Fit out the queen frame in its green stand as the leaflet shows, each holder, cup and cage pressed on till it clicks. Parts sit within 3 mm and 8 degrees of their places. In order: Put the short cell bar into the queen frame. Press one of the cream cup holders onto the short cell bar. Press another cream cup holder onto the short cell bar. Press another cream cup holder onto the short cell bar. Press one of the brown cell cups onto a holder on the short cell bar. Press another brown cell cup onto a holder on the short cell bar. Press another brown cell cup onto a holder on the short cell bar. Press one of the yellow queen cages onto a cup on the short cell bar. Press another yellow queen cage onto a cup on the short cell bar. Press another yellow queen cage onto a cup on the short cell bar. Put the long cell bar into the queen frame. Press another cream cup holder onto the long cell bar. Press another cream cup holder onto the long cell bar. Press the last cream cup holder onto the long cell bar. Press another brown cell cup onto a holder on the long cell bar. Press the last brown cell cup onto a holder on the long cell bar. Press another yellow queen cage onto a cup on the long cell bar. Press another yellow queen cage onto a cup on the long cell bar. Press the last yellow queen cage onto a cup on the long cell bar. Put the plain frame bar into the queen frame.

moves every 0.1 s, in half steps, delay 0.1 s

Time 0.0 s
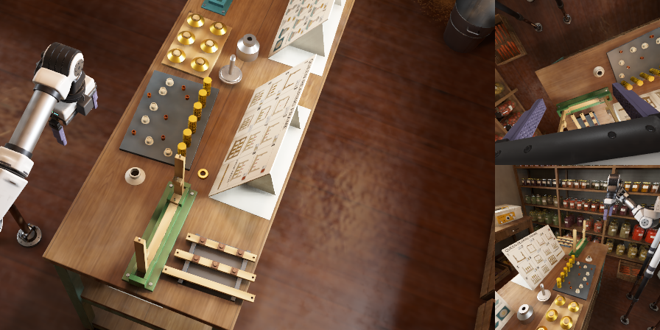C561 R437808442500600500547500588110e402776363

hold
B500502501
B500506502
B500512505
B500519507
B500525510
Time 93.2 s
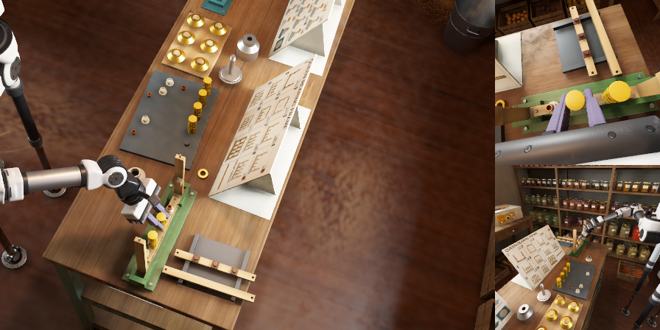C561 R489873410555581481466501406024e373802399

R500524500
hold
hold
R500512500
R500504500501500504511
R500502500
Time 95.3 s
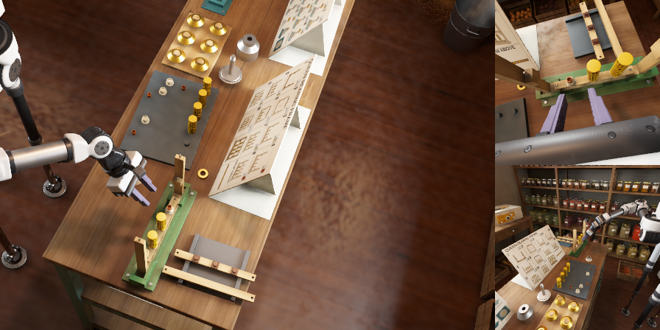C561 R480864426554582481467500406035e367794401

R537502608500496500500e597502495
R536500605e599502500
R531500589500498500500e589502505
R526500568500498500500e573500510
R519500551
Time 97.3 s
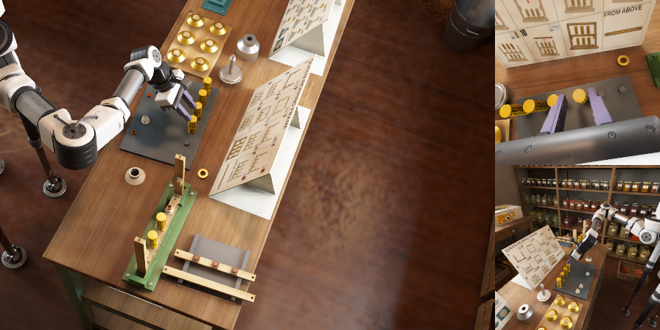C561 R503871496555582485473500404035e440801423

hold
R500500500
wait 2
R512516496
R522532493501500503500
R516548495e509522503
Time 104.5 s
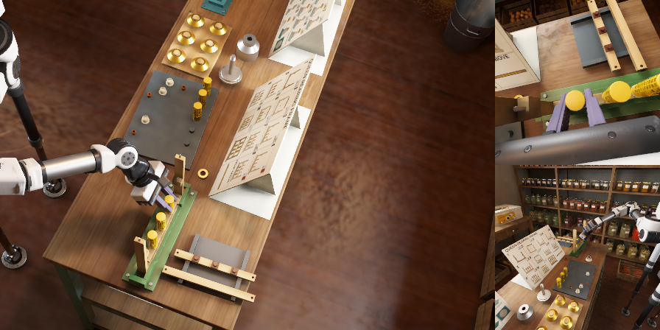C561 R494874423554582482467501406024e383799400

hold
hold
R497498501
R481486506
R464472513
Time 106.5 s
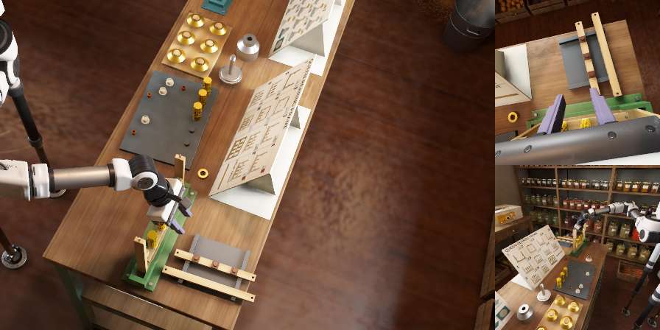C561 R507864402543589487470500405041e393799401

R591548436503498505500
R595550439503498505500
R590552446
R572558457499500502500
R550558471
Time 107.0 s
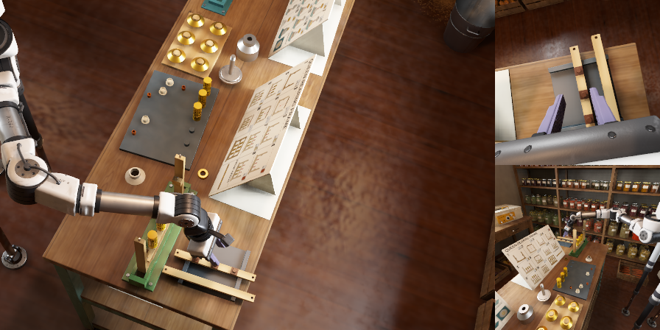C561 R528877389539591490471501404041e414810405

R527548482498500499500
R511534491
R503518497
R500508500
hold
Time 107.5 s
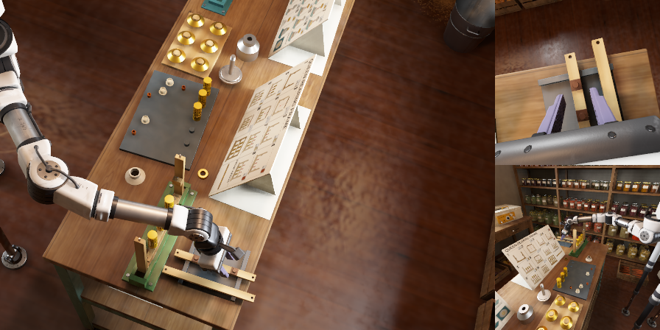C561 R534887386539591489472501404041e423818409

hold
hold
R500518500
R500536500
R500538500
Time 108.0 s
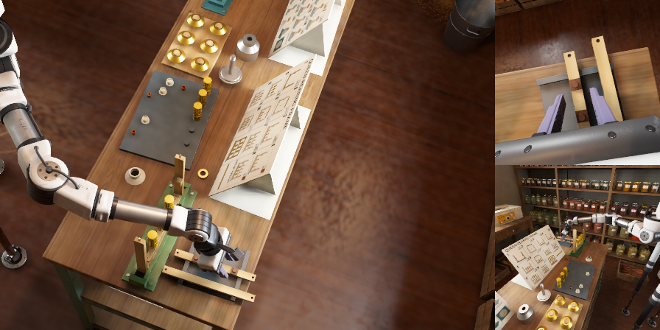C561 R534891386539591489471501404041e424820410

R500526500
R499514502
hold
hold
R501500498500500500469
hold
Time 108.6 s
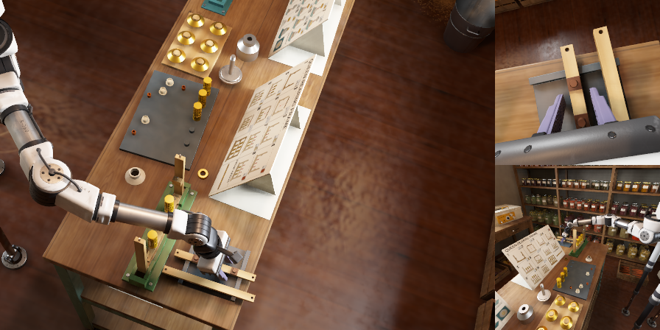C561 R534894386539591489471501404041e424822410

R500500500
hold
hold
hold
hold
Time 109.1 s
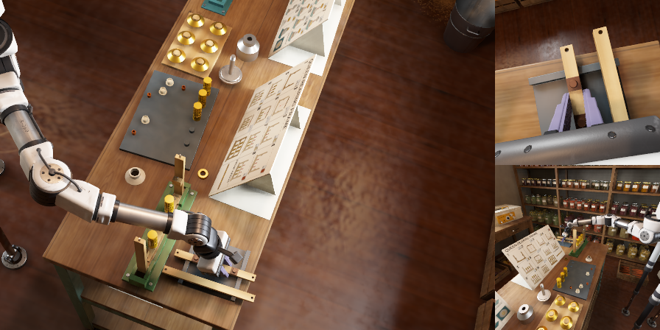C561 R534894386539591489471501404019e424822410

hold
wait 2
R500476500
R500452500500498500500
R499438502500494500500
R497440503502490501500
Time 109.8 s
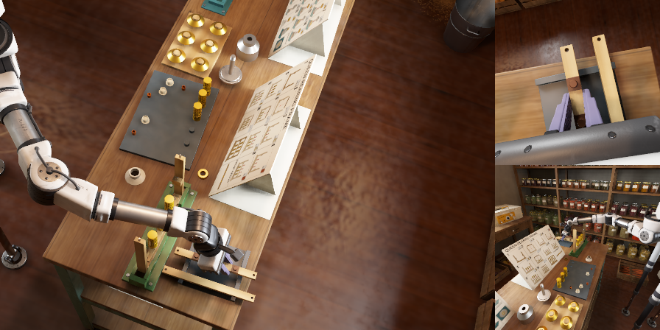C561 R534888386539591489473501404019e423820409

R496456505502486501500
R496472507500480500500
R489476515498468499500
R480468523500456500500
R471462530499448502500
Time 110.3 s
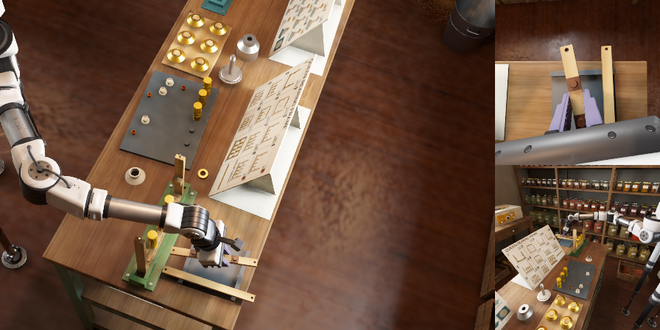C561 R531877388541591497493500400019e420815408

R467460535499442502500
R466464537502446501500
R465470535502454501500
R471478528502462501500
R477480524502468501500
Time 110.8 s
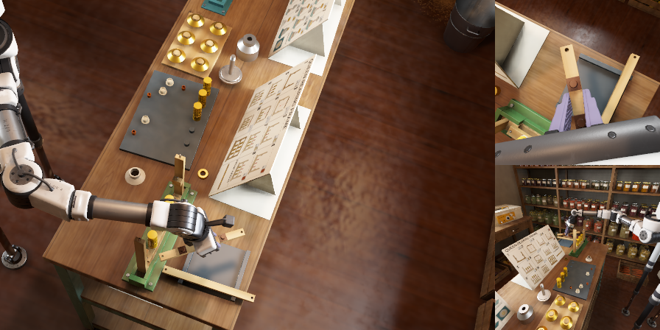C561 R522867398537591517542500409019e411814404

R472478526500466500500
R463472534500458500500
R454464542502448501500
R451460545501444503500
R454460543501446503500
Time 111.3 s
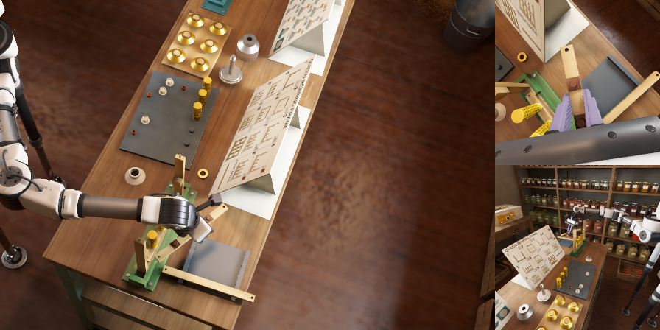C561 R512859407528591531575500434019e407812402

R459464539501454503500
R468472527502464501500
R474480521502474501500
R472488520501478503500
R468496521499480502500
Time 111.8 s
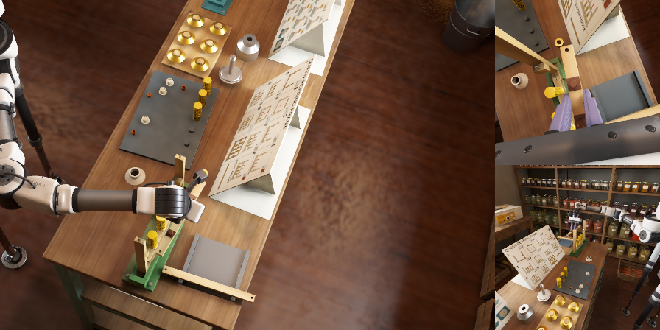C561 R503852414516591539592501461019e405811402

R469506517500488500500
R475514513
R484510505502498501500
R493504502
hold
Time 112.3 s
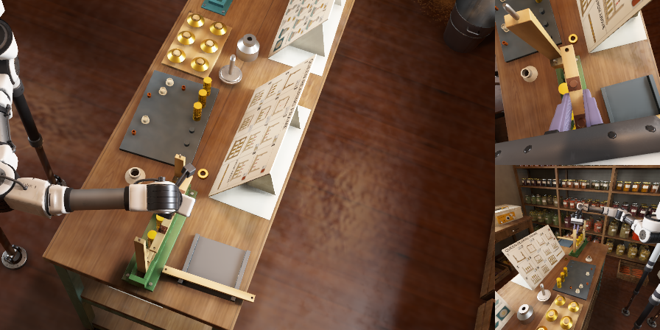C561 R497854417513591540594501467019e400812400

hold
hold
R489502502498500499500
R475502506496500499500
R470502507
R474502508
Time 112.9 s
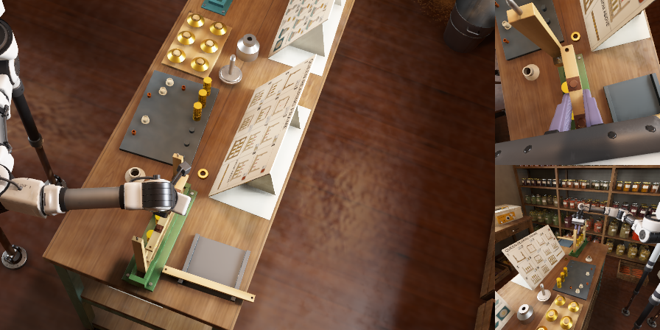C561 R493854418514591538594500466019e395812399

R481504506
R489506502
R496508501
R499508502
R500510500
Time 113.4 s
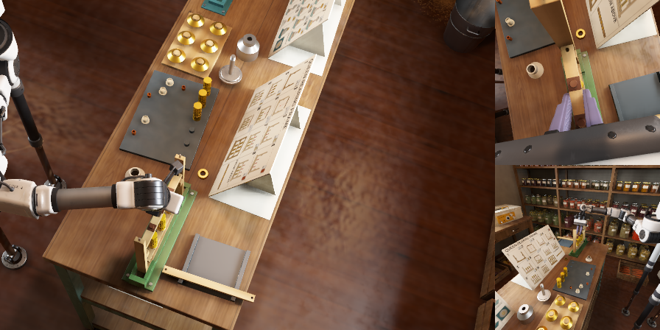C561 R490856419514591538594500467019e393813399

R500512500
R500514500
R500516500
R500516500
R500514500
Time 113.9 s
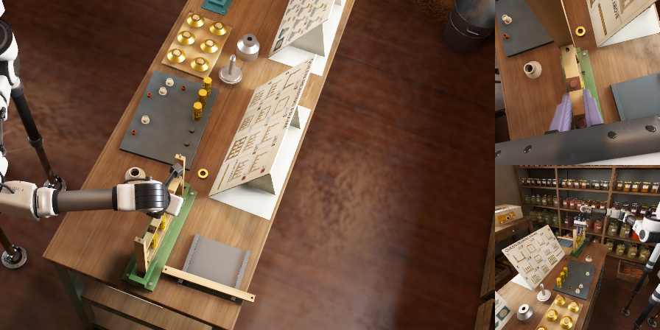C561 R490860419514591538594500467019e393815399

R500508500
R500504500500500500500
hold
hold
R500500500
hold
hold
hold
R500500500500500500514
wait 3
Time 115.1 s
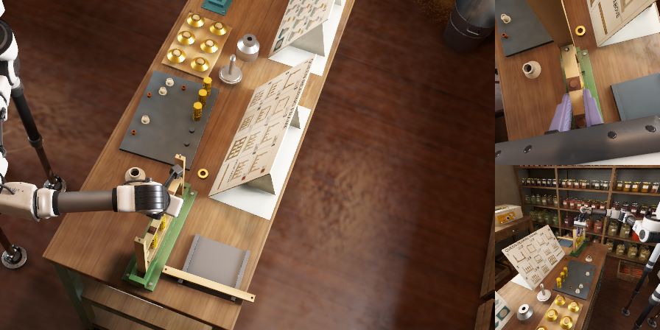C561 R490860419514591539594500467021e393816399

hold
hold
R500492500
R500472500
R493452502
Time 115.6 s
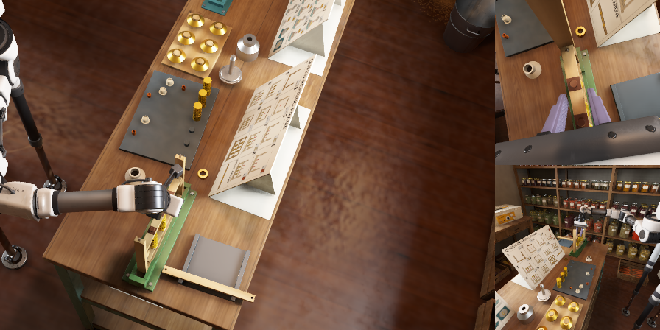C561 R490858419514591539594500467033e393814399

R477442507
R460448518500502500497
R449464533500504500500
R450486555503512499500
R473510580504522499500
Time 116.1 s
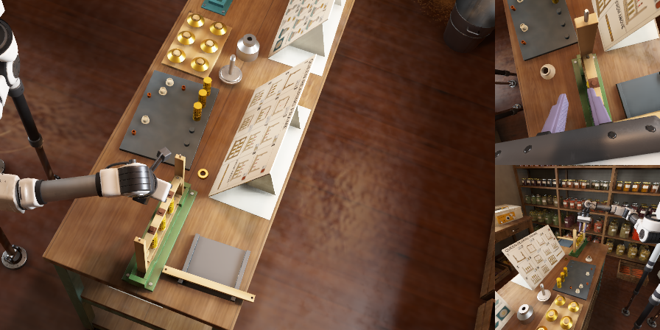C561 R480847426516591538593499462033e382809398

R495526602505534497500
R505534616503542497500
R506536620504548495500
R508536621504550495500
R508536619504552493500
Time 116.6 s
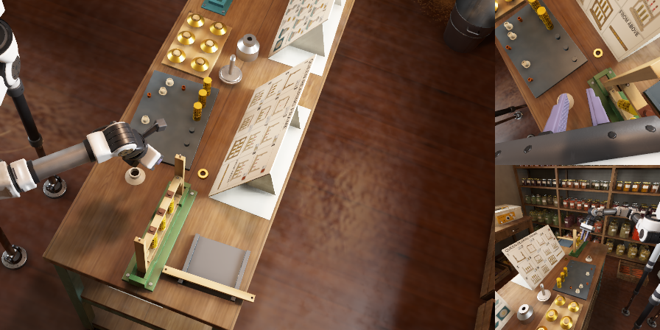C561 R480856456532589531571498430030e380806398

R508534613504554493500
R508532608504554493500e576470511
R506532608504554493500e603500514
R506532608504554493500e634518529
R506532612503556492500
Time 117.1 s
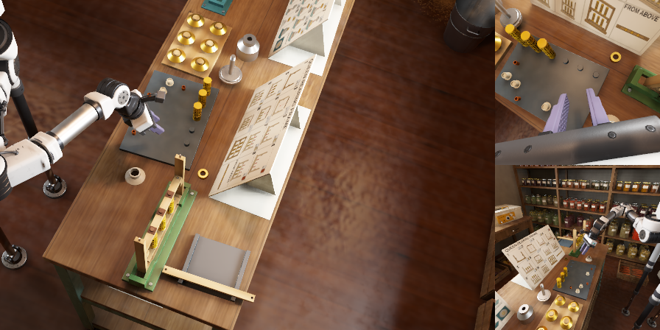C561 R481865485548586514530498405030e403802402

R507534616503556492500
R504536618503554492500
R504534613502550494500
R500530599501540496500
R500524582501530496500
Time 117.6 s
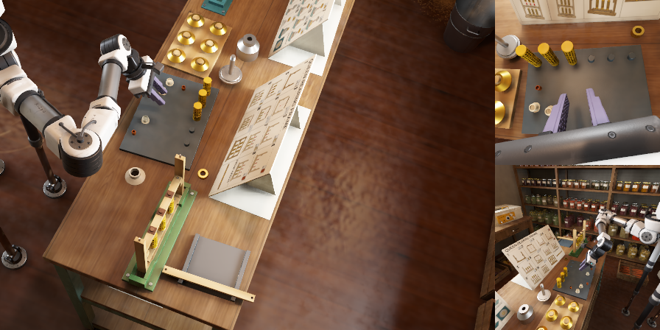C561 R482873512554584493488499401030e442809423

R501518559499522496500
R500514544499516497500
R500524538501514498500e533516558
R499538540501514498500
R500542530500510500500
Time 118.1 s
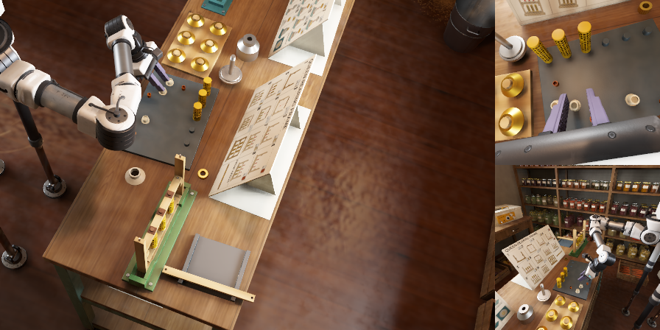C561 R482880527554583482468500405030e460817449

R499536515500504500500
R501522504
R500510500
R500502500
hold
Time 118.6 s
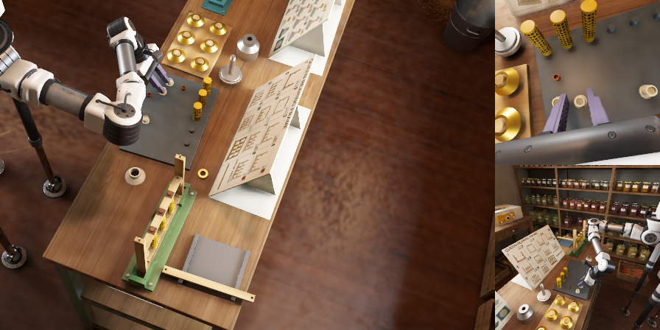C561 R482886529553583481467500406030e462820452

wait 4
R501500503
hold
hold
hold
R501512498
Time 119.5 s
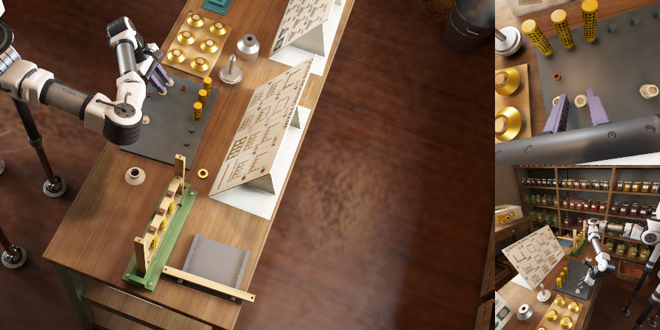C561 R482886529553583481467500406030e462820452

R501524498
R501526498
R501518498
R500510500
hold
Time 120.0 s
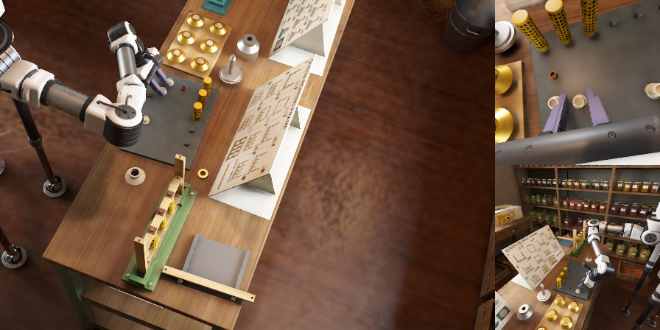C561 R482890529553583481467500406030e462823452

hold
R500500500500500500479
hold
hold
hold
hold
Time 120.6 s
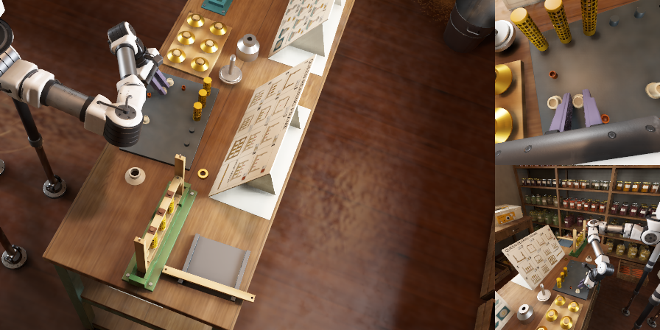C561 R482891529553583481467500406018e462823453

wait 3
R501478498
R503456492
R508448471
R512456445
R521464414
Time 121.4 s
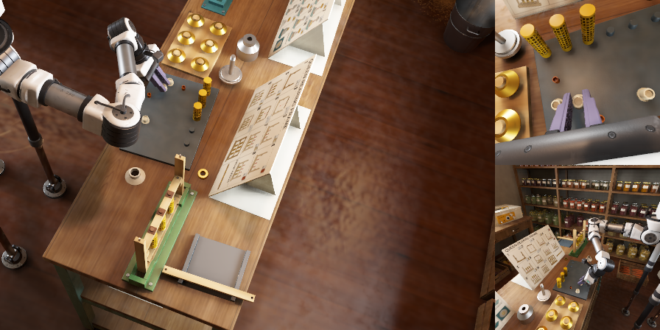C561 R483882525553582481467500406018e459817445

R526468393
R523468381
R518468379
R509468381
R501468380e385464417
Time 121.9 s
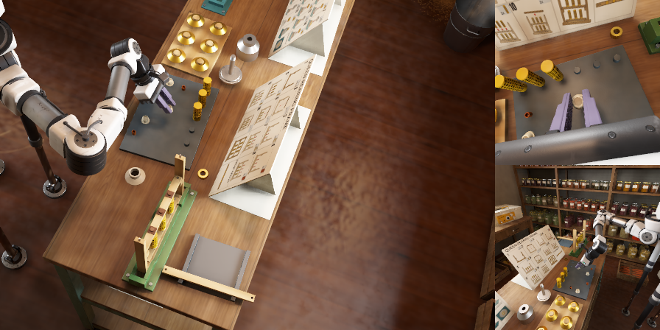C561 R489873496553582481467500406018e435808418

R490466380
R484464380
R479464381
R475466382
R472466383
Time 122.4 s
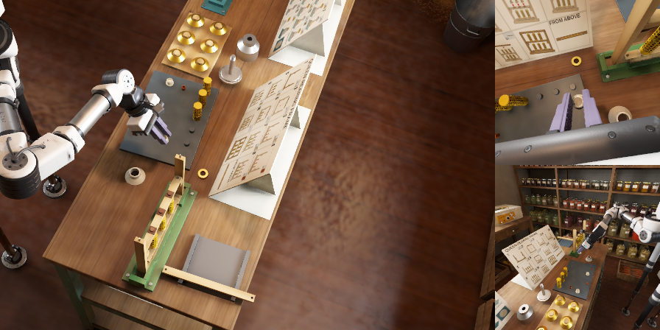C561 R486864464554582481467500406018e399801401

R474464383
R475464382e374484497
R475466382500502500500e384484505
R472466383
R474466383
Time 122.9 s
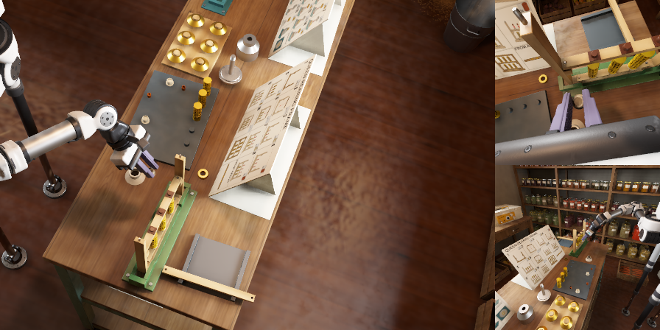C561 R479855433554582481466500406018e367797401

R477468389
R480470398
R484474416
R488482435
R499488453
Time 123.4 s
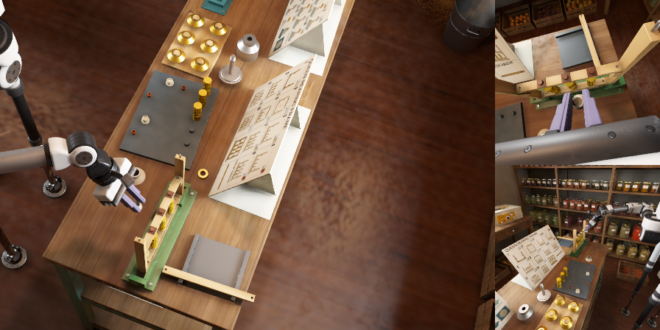C561 R474848408554582481466500406018e354798403

R512496466
R534504474
R551512475
R549514481
R532512488
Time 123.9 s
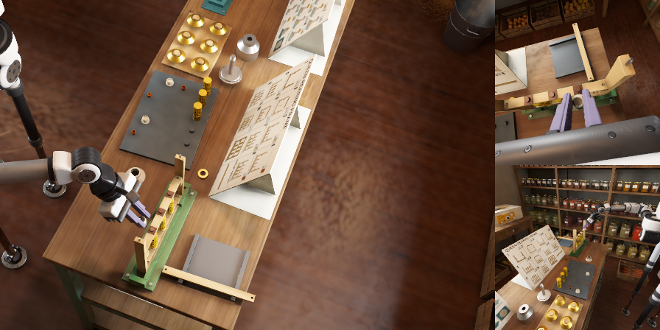C561 R480847399554582481466500406018e359799402

R516506495
R505502497
hold
hold
R501508503
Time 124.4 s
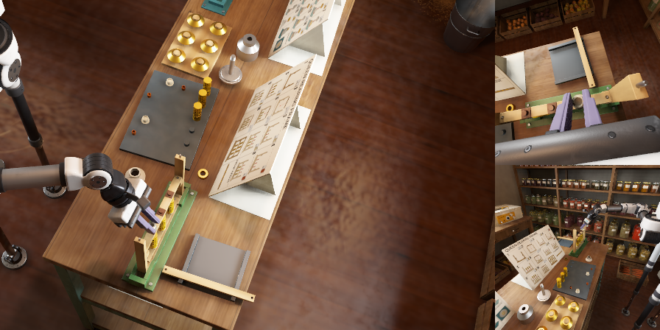C561 R484849397554582481466500406018e363800400

R501516503
R501518503
R500516500
R500516500
R500516500
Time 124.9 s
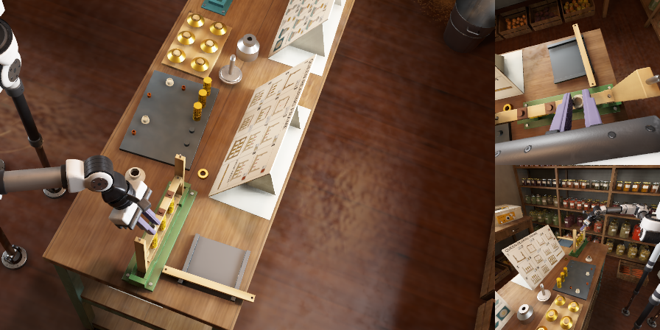C561 R485852397554582481466500406018e363802400

R500520500
R500524500
R500524500
hold
hold
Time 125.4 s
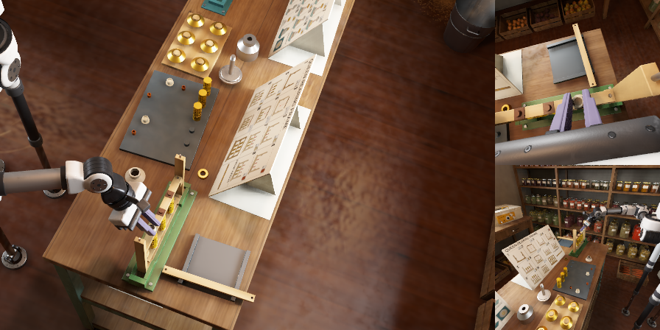C561 R484854397555581480466500406018e363803400

R501508498
R500502500501500503513
R500500500
R500500500
hold
hold
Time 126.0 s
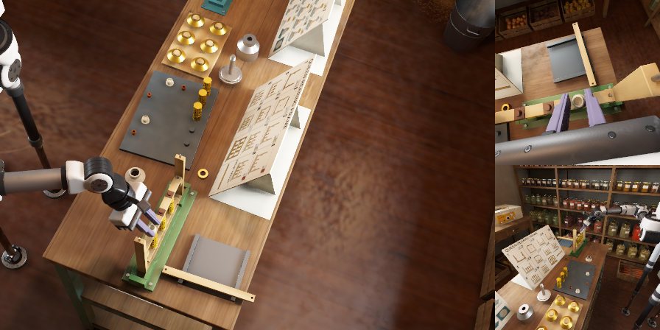C561 R484854397554582481466500406031e363803400

hold
R497496501
R483486507
R466474514
R454468524500504500500
R453468533500506500500
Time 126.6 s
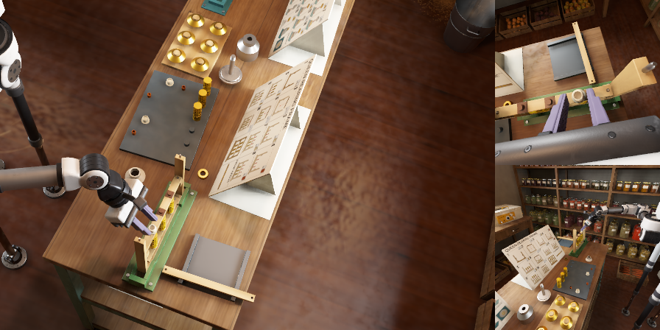C561 R481851399554582481466500406031e360801401

R469484536500508500500
R485500537502512501500
R496512543502514501500
R498518554500518500500
R498526580499524502500
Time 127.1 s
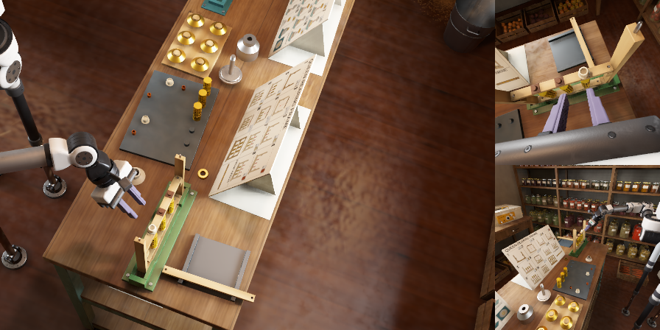C561 R474848408552582476457500409031e355797403

R498532601499528502500
R498536611500528500500
R497538615500526500500e614484494
R496538617502522501500
R496538617502518501500
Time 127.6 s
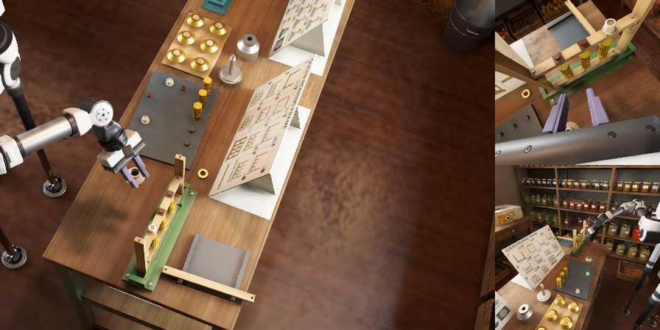C561 R472858437544582463436500423031e383792401

R498538618500516500500
R498538618500514500500
R497538620500512500500
R496538619501510503500
R497538615501508503500e644510587
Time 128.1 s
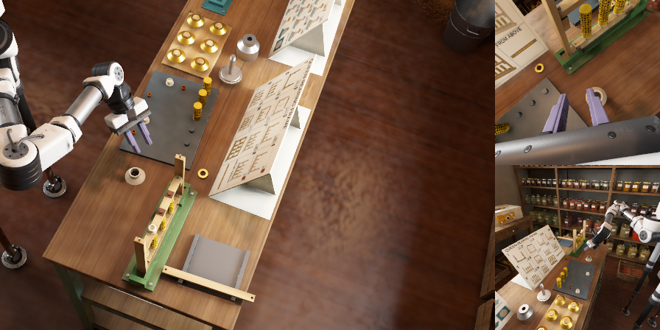C561 R471868468539582458427500432031e425798412

R498534607500506500500e626496596
R499528590e598502586
R499522571502502501500e569516570
R500516551e545498553
R500516538e531482544
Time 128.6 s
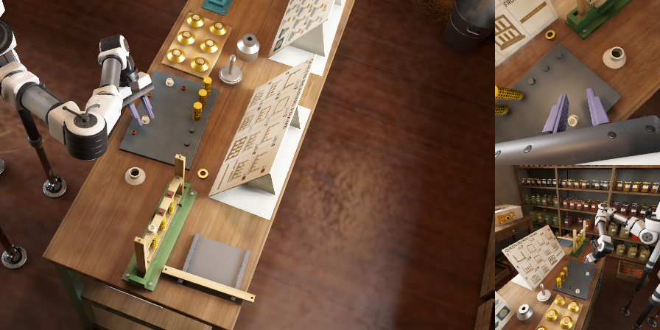C561 R470875492536582456424499435031e448799433

R499528535e531496544
R499540535
R500540525
R501532511
R499520502
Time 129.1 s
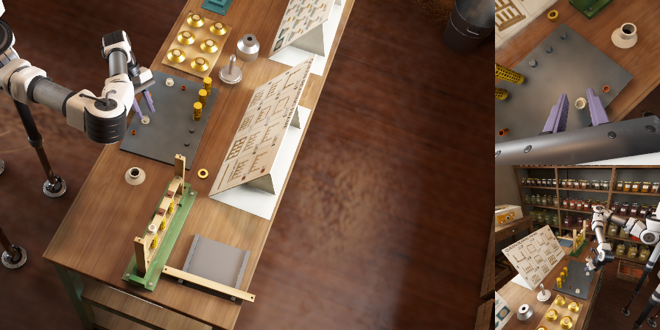C561 R470884500536583457424499435031e455802442

hold
hold
hold
R500514500
R498526499
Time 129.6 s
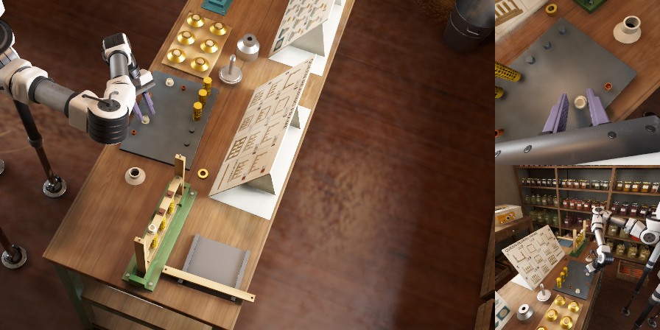C561 R470885500536583457424499435031e455803442

R498526499
R500518500
R500510500
hold
hold
